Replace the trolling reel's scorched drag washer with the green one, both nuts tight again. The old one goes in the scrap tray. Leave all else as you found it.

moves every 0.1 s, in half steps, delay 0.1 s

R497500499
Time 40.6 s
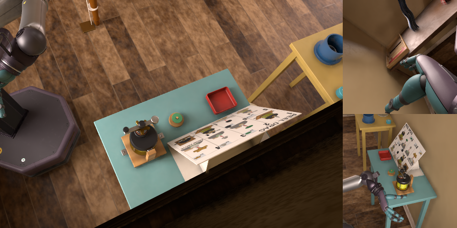C568 R395683317503519402402520501096t515488623i521606624m504606625r487607622l472604602e400707444

R497496499
R497484499e500486500
R497468499e500470500
R497450497e502452499
R497440497e502444499
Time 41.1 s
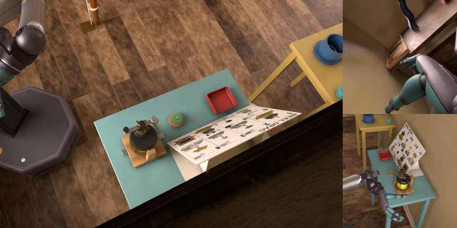C568 R395680317503519402402519501096t515488623i521606624m504606625r487607622l472604602e400703444

R497436497e502440499
R497440499e500442500
R497444499e500446500
R497450499e498450501
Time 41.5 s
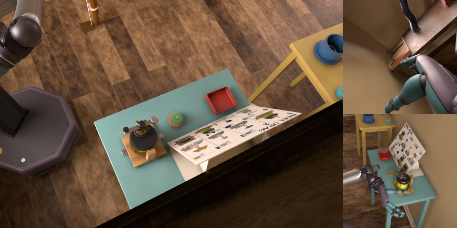C568 R395671316503519402402519501096t515488623i521606624m504606625r487607622l472604602e401694444

R497450499e498450501
R497450499e498452501
R497450499e498452501
R497450497e498452501
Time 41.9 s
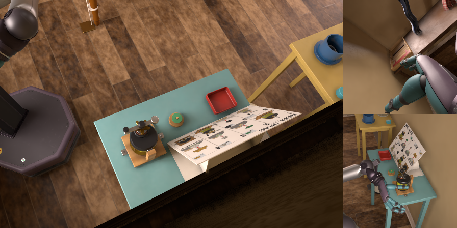C568 R395663317503519402402519501096t515488623i521606624m504606625r487607622l472604602e401686444

R497450497e498450501
R497458497e494454502
R497472499
hold
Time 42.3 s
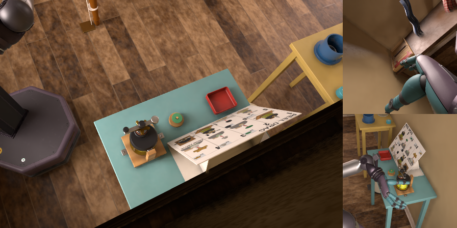C568 R395655316503519402402520501096t515488623i521606624m504606625r487607622l472604602e400679444

hold
hold
hold
B502503498
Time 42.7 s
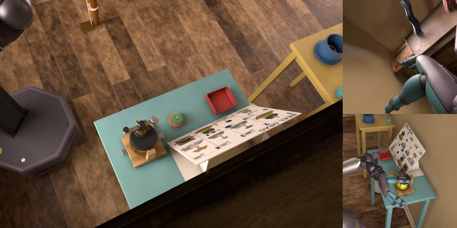C568 R395654317503519402402520501096t515488623i521606624m504606625r487607622l472604602e400678444

B506510495
B511519491
B516528487
B521536483
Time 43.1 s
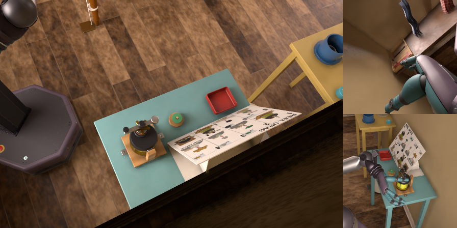C568 R399654320500519402402520503096t515488623i521606624m504606625r487607622l472604602e408678448

B525543480
B529548477
B532552475
B534555473
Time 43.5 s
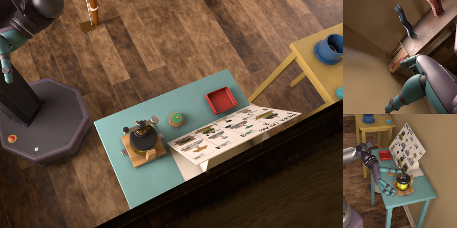C568 R413654332494519402402520510096t515488623i521606624m504606625r487607622l472604602e430678459

B535558472
B535559472
B535559472
B535557473
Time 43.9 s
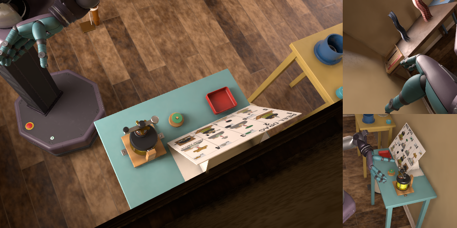C568 R432654345486519403404520518096t515488623i521606624m504606625r487607622l472604602e458678470

B533554474
B530550476
B527545478
B523539481
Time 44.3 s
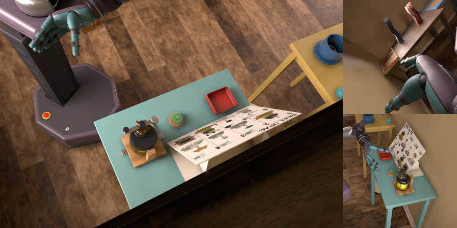C568 R448654355478519404405519525096t515488623i521606624m504606625r487607622l472604602e484678477

B518531485
B513523489
B509515493
B504507497
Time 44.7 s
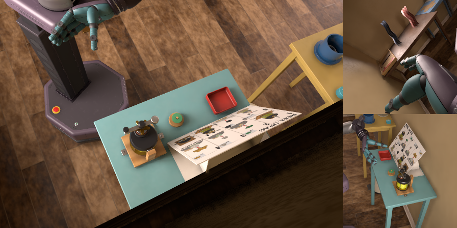C568 R456654359475519405406520529096t515488623i521606624m504606625r487607622l472604602e497678480

hold
hold
hold
hold
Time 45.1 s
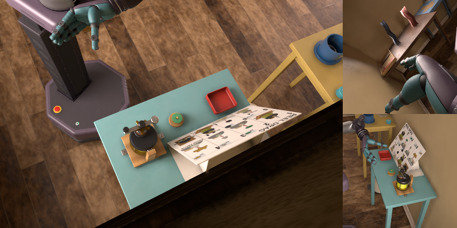C568 R456654359475519405406520529096t515488623i521606624m504606625r487607622l472604602e497678480

hold
hold
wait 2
Ri501500500r500494501l500499500
Ri502500500m501500500r500467498l502482507
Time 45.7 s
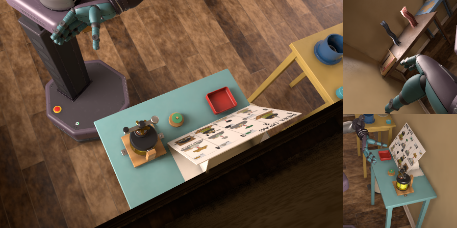C568 R457654359475519405406519529096t515488623i521606624m504606625r487606622l472604602e497678480

Rm502500500r502438474l505451500
Ri502500500m502500500r502444453l507437475
Rr503468451l505454452
Rr502492471l503482460
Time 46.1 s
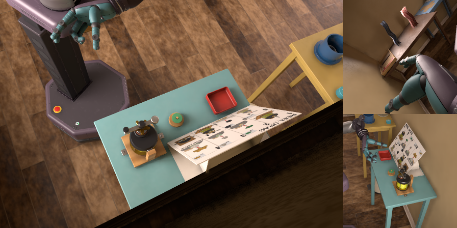C568 R457654359475519405406520529096t515488623i524605624m506606625r490541580l478539582e497678480

Rl500500479
Rr500500498l501500496
R507504491507500495500t500510501i500486501m500489500r500501496l501501497
R527516476519502488500t500512501i500485501m500488500
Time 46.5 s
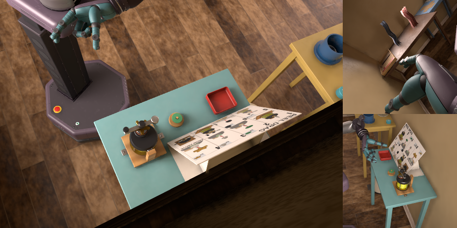C568 R457654359475519405406520529096t515490624i524602625m506604625r490540569l479538561e497678480

R551530456534504478500t500513501i500487500m500488500l500501498
R576542436548506468500t500512500i500489500m500488500
R589550422558510462500t500513500i500488500m500488500
R597554414564512460500t500512500i500488500m500488500
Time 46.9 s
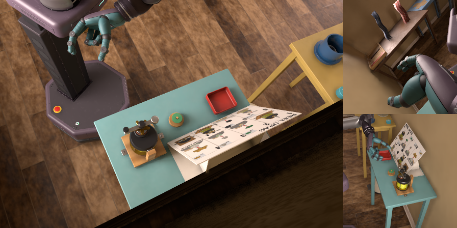C568 R467661351476543413411526537064t515506624i524584626m506587625r490540566l479539560e505661470

R600556411566514459500t500512500i500488500m500488500
R602558410566516459500t500511500i500495500m500488500
R598564412568518460500t500509500i500495500m500495500
R591574415569520462500t500502500i500497500m500495500
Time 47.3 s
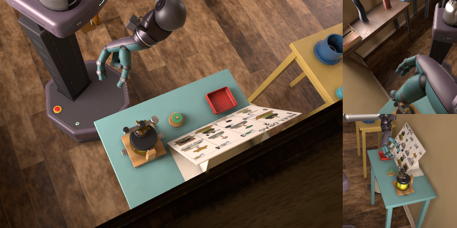C568 R484672338482575436421527555039t515520624i524574626m506574625r490540566l479539559e512641443

R579590423570522464500t500503500e496460295
R564608434568522466500t501511498i499493499m500492498r500500499l500500499e487492299
R547620449568524471500t500502500i500499500m500499500l501500500
R527624464565522474500l500500501e464514323
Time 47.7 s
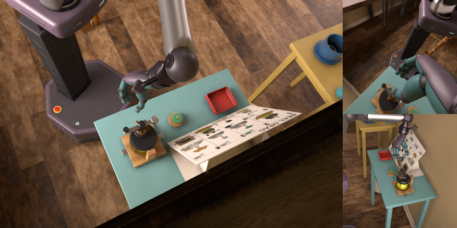C568 R496689328491595470433516573026t516527624i523568625m506568624r490540566l479539559e511637412

R513616478558520477500l500500501e459514353
R504600488543516483500m500501500e460508389
R500574496528510489500e471508426
R498544501e483504457
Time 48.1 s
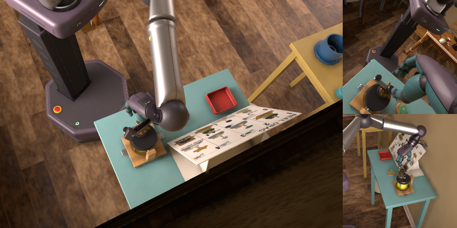C568 R498706326499600497442502581033t515523624i524570625m506571625r490540566l479539560e505639392

R498520501
hold
hold
hold
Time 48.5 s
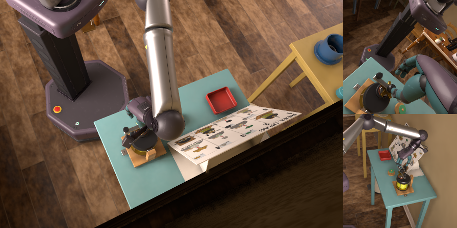C568 R498709326500600500443500582033t515523624i524570625m506571625r490540566l479539560e504639390

hold
hold
R496498501
hold
hold
R496498501
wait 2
R509518505
R519536510
R523556510
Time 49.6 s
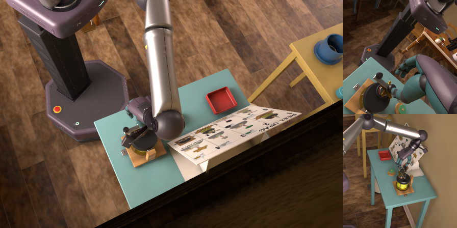C568 R499711326500600500443500582033t515523624i524570625m506571625r490540566l479539560e504640390

R518562508
R510558504
R503548503
R501532502
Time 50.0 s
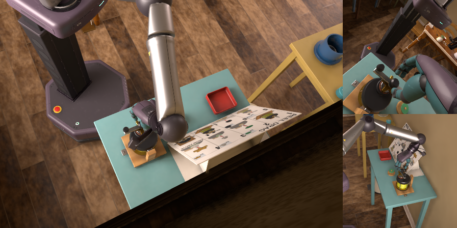C568 R502720327500600500443500582033t515523624i524570625m506571625r490540566l479539560e505644390

R498516501
hold
Rt500506500i500495500m500494500
Rm500490500
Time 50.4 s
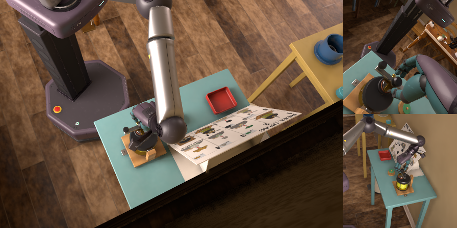C568 R502722327500600500443500582031t515524624i524570626m506570625r490540566l479539560e505645389

Ri500494500m500495500
Rt500505500i500494500m500495500
Rt500501500i500499500m500499500
Rt500506498i499498499m500496498l500500499
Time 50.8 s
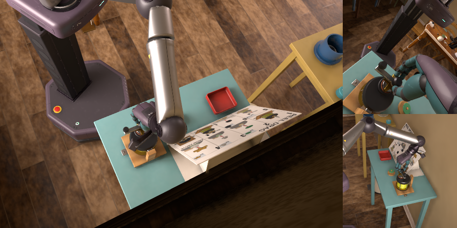C568 R502722327500600500443500582021t515528625i524564626m506564626r490540566l479539560e505645389

Rt501511496i499496498m500494497r500500497l501500497
Rt501514496i499494498m500493497
Rr500500497
Rm500492498r500500497l501500497
Ri499494498m500492497
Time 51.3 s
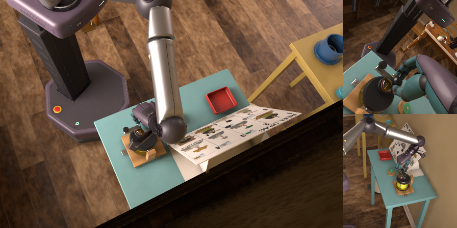C568 R502722327500600500442500582018t515530624i524563625m506564625r490540563l479539557e505645389

Rt501513496r500500497
Rt501514496r500500497l500500498
Rl500500498
Rt502515496m499492497r500501497l500500498
